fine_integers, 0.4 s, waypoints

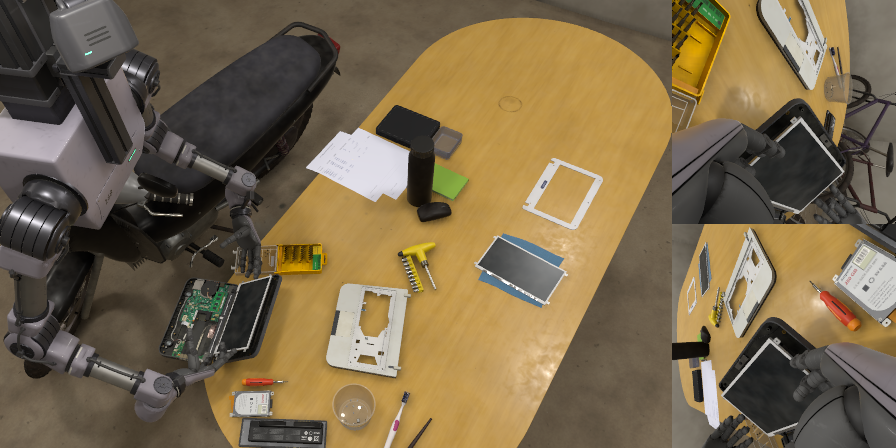R 212 -125 162, -12 99 10, 63 15 -76, 96, tips 15 -12 123, 28 128 112, 5 100 125, -18 125 113, -40 102 103. L 208 140 157, -11 -99 13, -66 17 73, 96, tips 15 12 123, 27 -111 122, 5 -129 119, -17 -112 120, -40 -101 104. Base. Camera 811 -773 1695, -18 57 -80, 97 23 -6
21201,-12471,16242,-13681,-5923,-4698,9600,1502,-1219,12286,2837,12764,11245,500,10006,12524,-1802,12535,11298,-3979,10232,10293,20783,13953,15749,13269,-6036,5225,9600,1505,1221,12284,2653,-11121,12211,500,-12855,11921,-1665,-11174,11977,-3950,-10102,10374,0,0,0

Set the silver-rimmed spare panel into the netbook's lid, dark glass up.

22363,-11943,15315,-13331,-5826,-4667,9600,1499,-1201,12307,2842,12957,11061,500,9988,12525,-1748,11572,11807,-3938,10244,10290,21791,13458,14827,12909,-5957,5080,9600,1500,1194,12310,2646,-11141,12207,500,-12058,12274,-1645,-11122,11981,-4001,-10226,10292,24,20,1
